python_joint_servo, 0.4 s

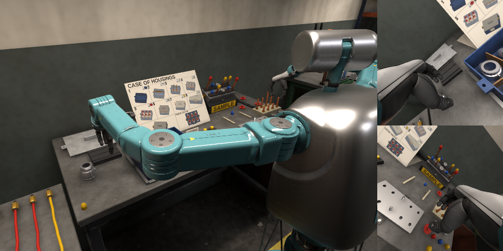R joints 142 72 -119 128 76 -70 57, 475 -301 1031, -1 0 -100, 100 0 -1, 45, tips 15 16 124, 21 77 126, 4 76 125. L joints 105 77 -88 72 91 -60 -3, 558 566 989, -1 -1 -100, -100 -3 1, 58, tips 15 -10 124, 21 -83 126, 4 -83 125. Torso joints 246. Base. Camera -224 725 1463, 73 -49 -47, -56 -83 0
right.servo_j([2.481, 1.261, -2.078, 2.225, 1.329, -1.220, 1.001])
right.gripper.move(0.045)
right.move_thumb(0.015, 0.016, 0.124)
right.move_index(0.021, 0.077, 0.126)
right.move_middle(0.004, 0.076, 0.125)
left.servo_j([1.827, 1.339, -1.528, 1.260, 1.589, -1.049, -0.053])
left.gripper.move(0.058)
left.move_thumb(0.015, -0.010, 0.124)
left.move_index(0.021, -0.083, 0.126)
left.move_middle(0.004, -0.083, 0.125)
torso.move(0.246)
base.move(0.000, 0.000, 0.000)

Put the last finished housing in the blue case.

right.move_thumb(0.014, 0.017, 0.124)
left.servo_j([1.857, 1.287, -1.579, 1.181, 1.402, -1.047, 0.270])
left.move_middle(0.004, -0.084, 0.125)
